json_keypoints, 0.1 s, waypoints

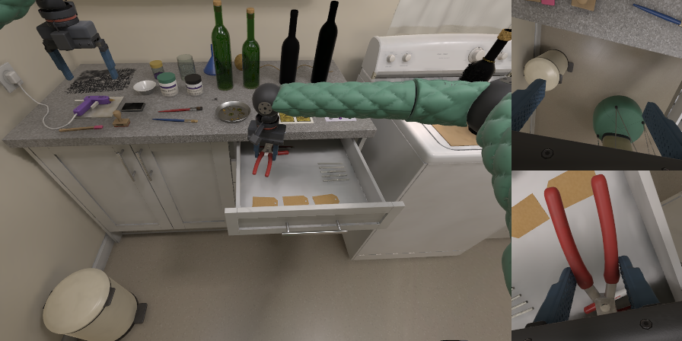R 717 -63 143, 1 0 -100, 27 96 0, 49. L 786 414 400, 0 0 -100, 0 -100 0, 110. Camera 144 -1 697, 67 -3 -74, -5 -100 0
{"right": {"points": [715.9, -62.6, 263.5, 707.4, -95.8, 143.4, 725.7, -29.5, 143.5]}, "left": {"points": [785.9, 414.2, 519.9, 785.6, 349.0, 400.0, 785.6, 479.0, 399.8]}}

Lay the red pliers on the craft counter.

{"right": {"points": [718.4, -64.8, 306.7, 717.5, -94.3, 186.7, 720.2, -35.5, 186.7]}, "left": {"points": [785.2, 414.4, 520.0, 785.1, 349.3, 400.0, 785.1, 479.3, 400.0]}}
